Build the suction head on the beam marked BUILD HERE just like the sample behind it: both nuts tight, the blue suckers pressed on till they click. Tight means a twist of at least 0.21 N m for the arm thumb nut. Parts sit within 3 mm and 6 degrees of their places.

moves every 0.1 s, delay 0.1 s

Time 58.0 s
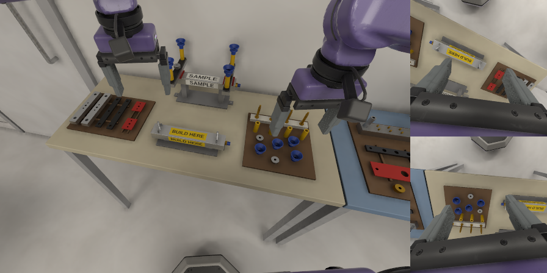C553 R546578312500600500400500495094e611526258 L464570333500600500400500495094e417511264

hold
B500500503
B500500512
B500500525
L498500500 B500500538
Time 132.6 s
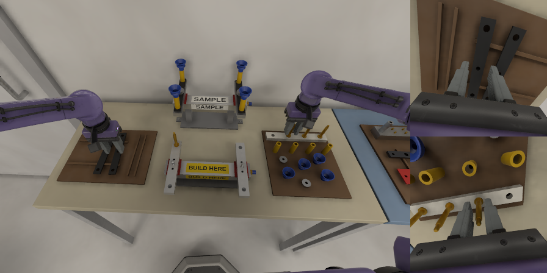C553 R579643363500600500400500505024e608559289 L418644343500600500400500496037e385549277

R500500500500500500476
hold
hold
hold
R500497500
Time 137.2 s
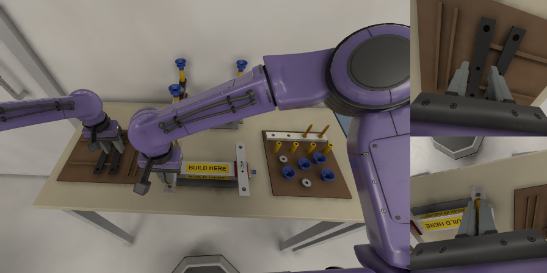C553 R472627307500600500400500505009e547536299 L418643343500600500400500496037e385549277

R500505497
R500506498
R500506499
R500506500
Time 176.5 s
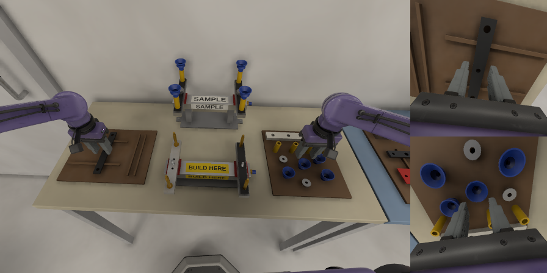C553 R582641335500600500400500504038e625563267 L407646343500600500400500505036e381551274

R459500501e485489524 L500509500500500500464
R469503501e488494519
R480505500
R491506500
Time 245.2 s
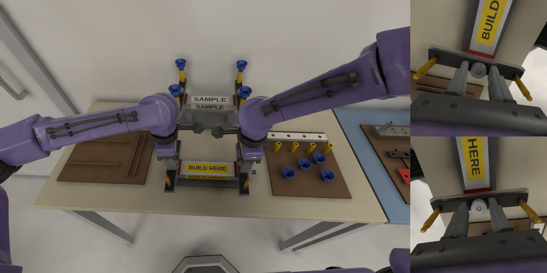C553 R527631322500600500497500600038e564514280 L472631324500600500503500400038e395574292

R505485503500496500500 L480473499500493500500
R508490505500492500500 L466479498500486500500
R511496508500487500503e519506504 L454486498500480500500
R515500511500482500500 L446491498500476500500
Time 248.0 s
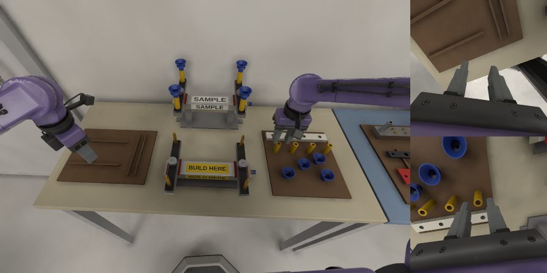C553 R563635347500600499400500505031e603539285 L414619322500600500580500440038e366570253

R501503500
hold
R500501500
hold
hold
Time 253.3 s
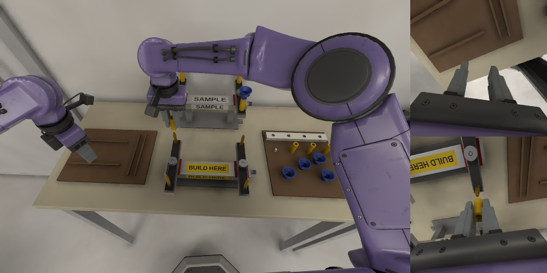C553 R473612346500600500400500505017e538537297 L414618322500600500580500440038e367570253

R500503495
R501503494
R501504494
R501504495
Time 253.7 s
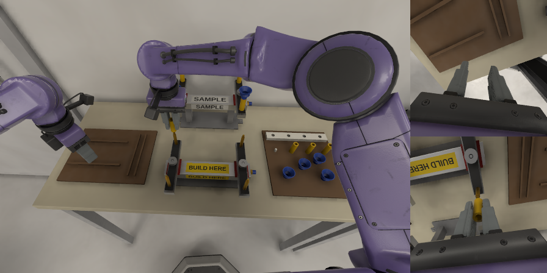C553 R473613345500600500400500505017e539536297 L414618322500600500580500440038e367570253

R500506497
R500507498
R500508499
R500508500
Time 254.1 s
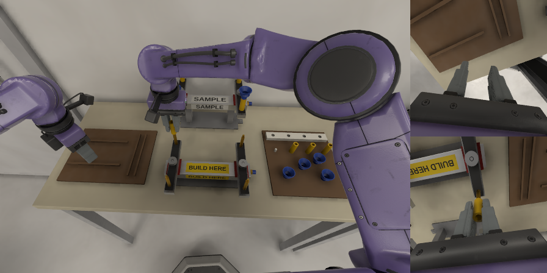C553 R473615344500600500400500505017e539536296 L414618322500600500580500440038e366570253

R500508500
R500508500
R500507500
R500507500
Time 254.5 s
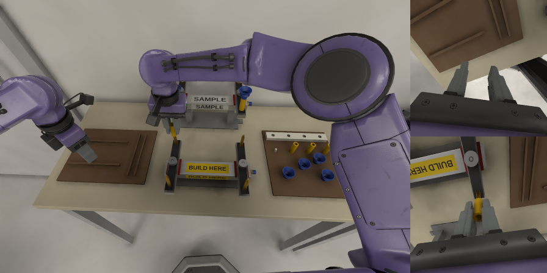C553 R473618344500600500400500505017e538537297 L414618322500600500580500440038e366570253

R500507500
R500508500
R500508500
R500508500
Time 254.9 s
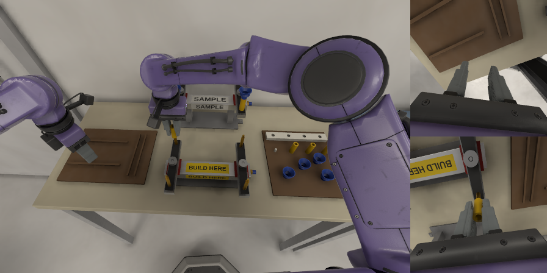C553 R473620344500600500400500505017e538537297 L414618322500600500580500440038e366570253

R500508500
R500508500
R500508500
R500508500
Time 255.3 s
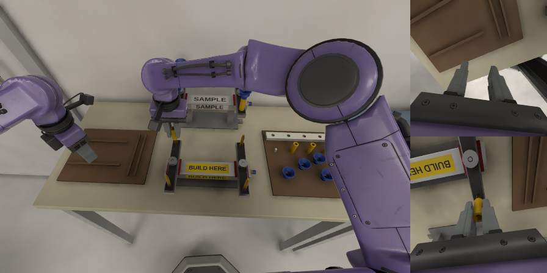C553 R473622344500600500400500505017e538538298 L414618322500600500580500440038e366570253

R500508500
R500508500
R500508500
R500508499
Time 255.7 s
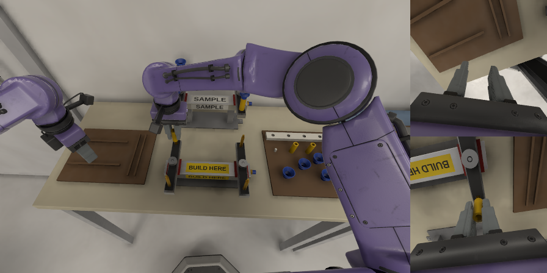C553 R473625344500600500400500505017e537539298 L414618322500600500580500440038e366570253

R500508499
R500508499
R500508500
R500508500e501506504
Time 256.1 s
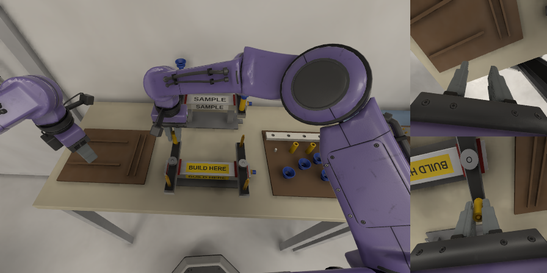C553 R473627343500600500400500505017e537540298 L414618322500600500580500440038e366570253

R500508500
R500506500
hold
hold
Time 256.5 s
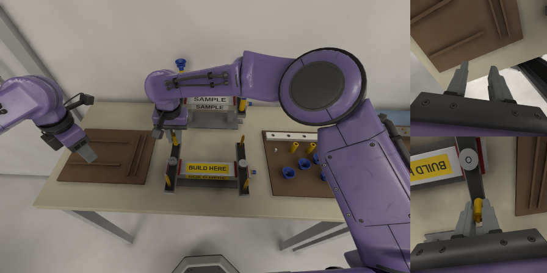C553 R473630344500600500400500505017e537542299 L414619322500600500580500440038e367570253

hold
R500501500500500500514
R500501500499500500513
hold
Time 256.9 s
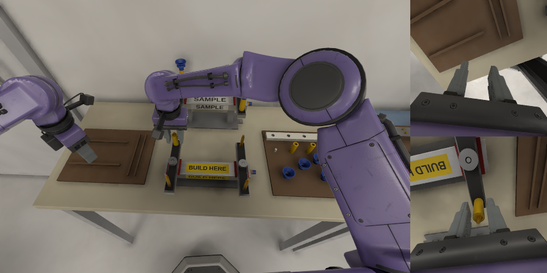C553 R473630344500600500400500505031e537542300 L414619322500600500580500440038e367570253

hold
R501498500
R501493500
R501485500
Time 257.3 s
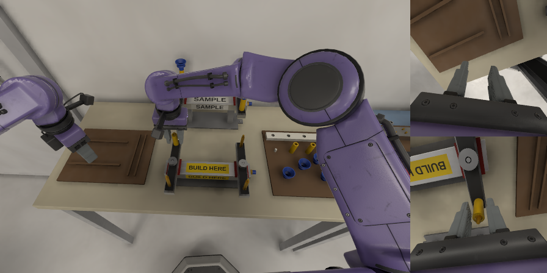C553 R473630344500600500400500505030e537543300 L414619322500600500580500440038e367570253

R501471500
R503458500
R511450500
R523451500e524473491
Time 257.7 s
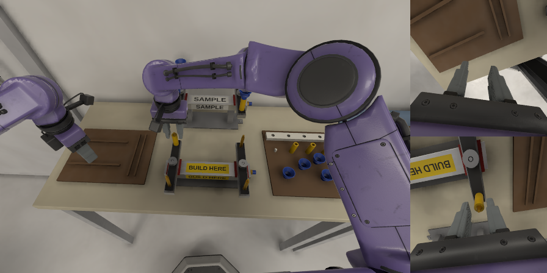C553 R474621344500600500400500505030e538539298 L414619322500600500580500440038e367570253

R541464500e537474493
R556479502e548478494
R567494502e554482495
R571503502e556487494
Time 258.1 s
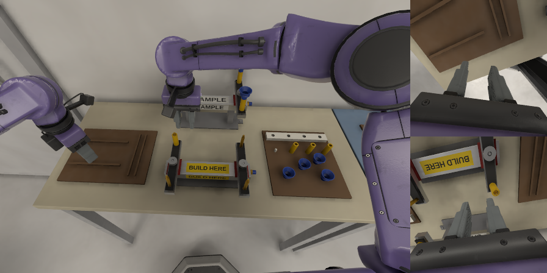C553 R486610344500600500400500505030e548531296 L414619322500600500580500440038e367570253

R573508501e556490493
R574510501500500499500e556494491
R574510501e555497490
R574510501e554500488
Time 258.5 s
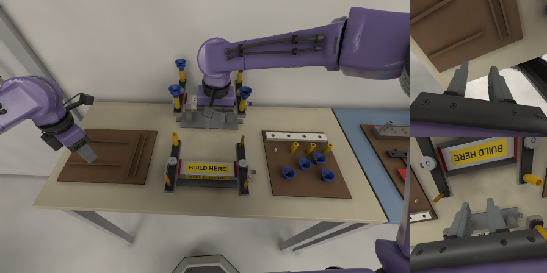C553 R507612345500600500400500505030e565527293 L414619322500600500580500440038e367570253

R575510502e553503486
R575511502e552505484
R575511502e550508483
R574511501e548510481
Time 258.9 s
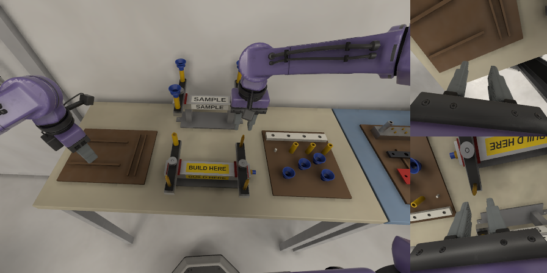C553 R530615345500600501400500505030e581527289 L414619322500600500580500440038e366570253

R574510501e547512480
R574510501e545514479
R574510501e542516478
R573511501e539518478
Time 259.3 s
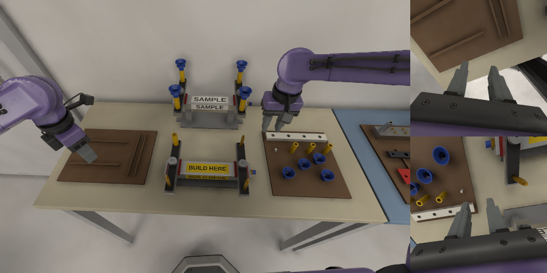C553 R552618346500600500400500505030e596531283 L414619322500600500580500440038e366570253

R569516501
R561522501
R545534501
R529542501
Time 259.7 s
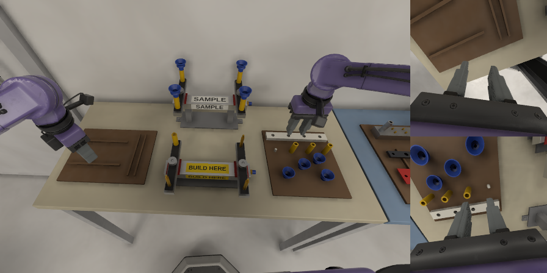C553 R573623346500600500400500505030e608536277 L413618322500600500580500440038e366570253

R515541500e506518508
R506532500
R502520500
hold
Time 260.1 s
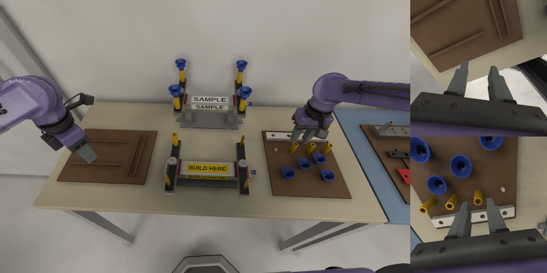C553 R578635346500600500400500505030e611542278 L414619322500600500580500440038e366570252

hold
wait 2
R500504500
R500510500
R501520500
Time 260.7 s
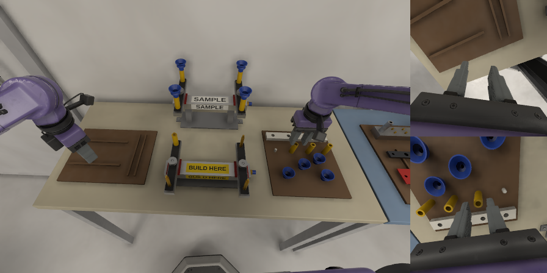C553 R578636346500600500400500505030e611543279 L414619322500600500580500440038e366570253

R500528500
R500528500
R500524500
hold
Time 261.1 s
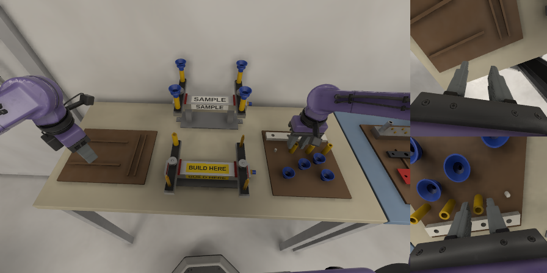C553 R578643346501600500400501505030e610545282 L414619322500600500580500440038e366570253

hold
R500502500
hold
hold
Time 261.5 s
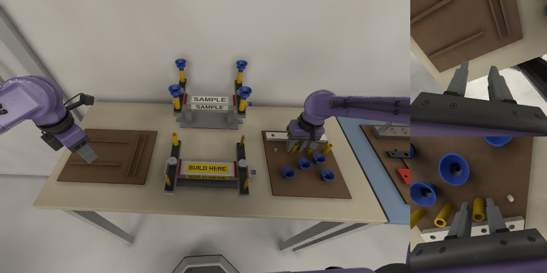C553 R578647346500600500400500505030e609546283 L414619322500600500580500440038e366570253

R500500500500500500470
hold
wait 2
R500497500
R500491500
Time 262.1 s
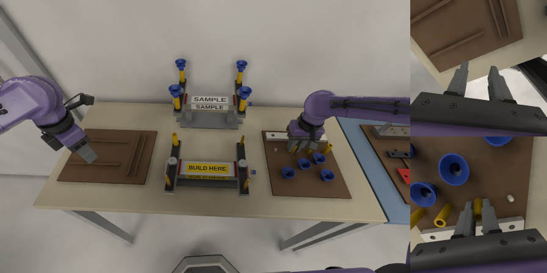C553 R578647346500600500400500505017e609546283 L414619322500600500580500440038e366570253

R500479500e505495491
R499465499
R492459497
R481461493
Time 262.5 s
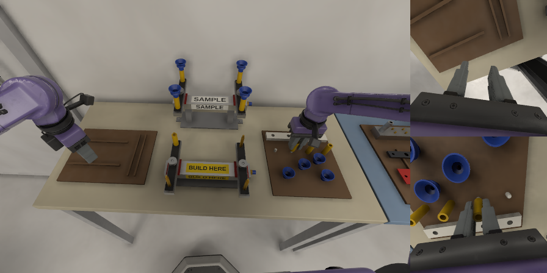C553 R578642346500600500400500505017e610545281 L414619322500600500580500440038e366570252

R466468488
R451476483e485480501
R440481479
R434484476
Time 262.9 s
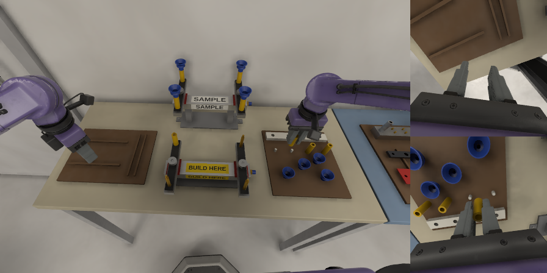C553 R570631344501600501400501505017e608539279 L414619322500600500580500440038e366570253

R432485475e470478510
R432486475e468479511
R431486475e465480511
R431486475e462480511
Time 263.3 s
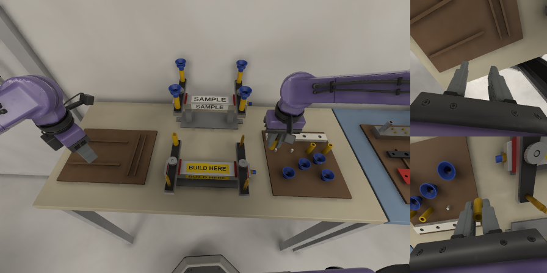C553 R550626336501600500400501505017e599532281 L414618322500600500580500440038e366570253

R430486475e459481510
R430486475e456482509
R430486475e455484508
R431486475e453486507
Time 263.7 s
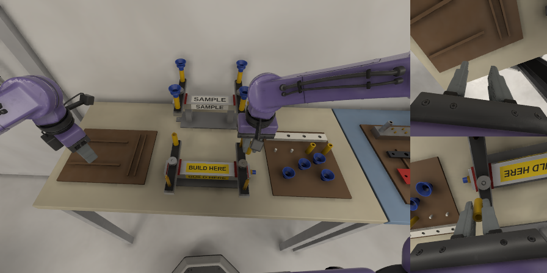C553 R529622329501600500400501505017e587526285 L414619322500600500580500440038e366570253

R431486475e452488505
R431486475e451490504
R430486475e450492502
R430485475e449494500
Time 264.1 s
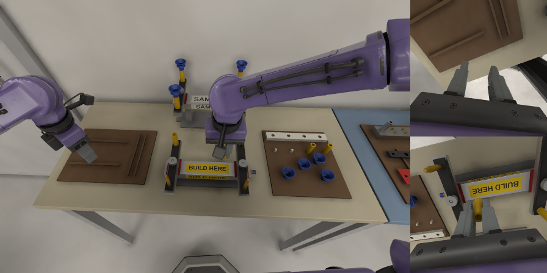C553 R508618322501600500400501505017e572521287 L414619322500600500580500440038e366570253

R430485475e449497499
R432486475
R437487477
R447490481
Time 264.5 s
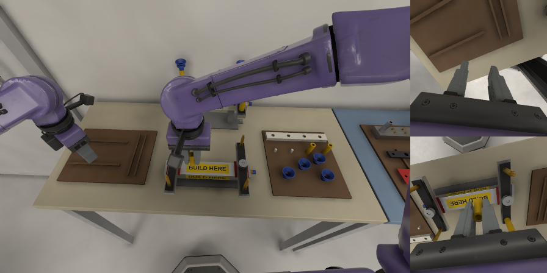C553 R487613314501600500400501505017e556520287 L414619322500600500580500440038e367570253

R461494486
R477500492
R489504496
hold
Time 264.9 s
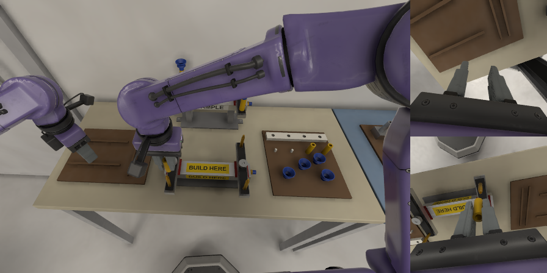C553 R473611309501600500400501505017e545520285 L414619322500600500580500440038e367570253

R499503500
hold
hold
hold
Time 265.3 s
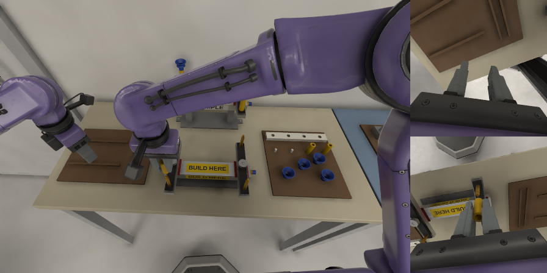C553 R472612309500600500400500505017e543521285 L414619322500600500580500440038e366570253

hold
R500501498
R500502497
R500503495
R500503495
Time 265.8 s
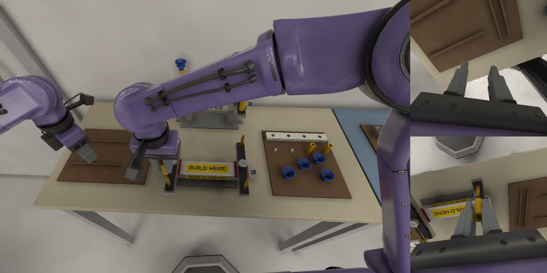C553 R472613308500600500400500505017e543521285 L414619322500600500580500440038e366570253

R501503494
R501504494
R501505496
R500506498
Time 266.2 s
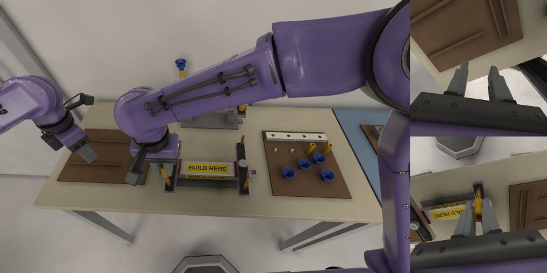C553 R472614306500600500400500505017e543520285 L414619322500600500580500440038e366570253

R500507499500500501500e501504505
R500507500
R500508500
R500508500
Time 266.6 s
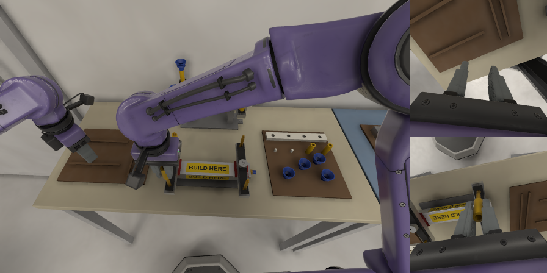C553 R472616306500600500400500504017e543521285 L414619322500600500580500440038e367570253

R500508500
R500508500
R500508500
R501508500
